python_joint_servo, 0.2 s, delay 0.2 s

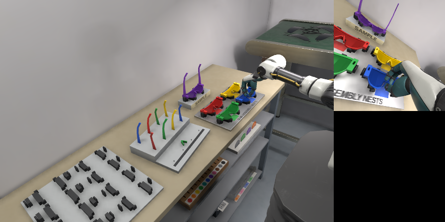R joints 18 39 72 37 -56 1, 508 -540 41, 0 0 -100, 98 -21 0, 3, tips 15 39 124, 24 58 125, 6 55 125, -10 41 65, -22 39 59. Torso joints 433. Base. Camera 62 489 697, 59 -57 -56, -73 -67 -9
arm.servo_j([0.319, 0.686, 1.253, 0.640, -0.985, 0.010])
arm.gripper.move(0.003)
arm.move_thumb(0.015, 0.039, 0.124)
arm.move_index(0.024, 0.058, 0.125)
arm.move_middle(0.006, 0.055, 0.125)
arm.move_ring(-0.010, 0.041, 0.065)
arm.move_little(-0.022, 0.039, 0.059)
torso.move(0.433)
base.move(0.000, 0.000, 0.000)

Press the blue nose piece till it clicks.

arm.servo_j([0.321, 0.695, 1.257, 0.664, -0.993, -0.016])
arm.gripper.move(0.001)
arm.move_thumb(0.015, 0.044, 0.123)
arm.move_index(0.023, 0.056, 0.124)
arm.move_middle(0.006, 0.054, 0.124)
arm.move_ring(-0.010, 0.041, 0.061)
arm.move_little(-0.020, 0.039, 0.055)
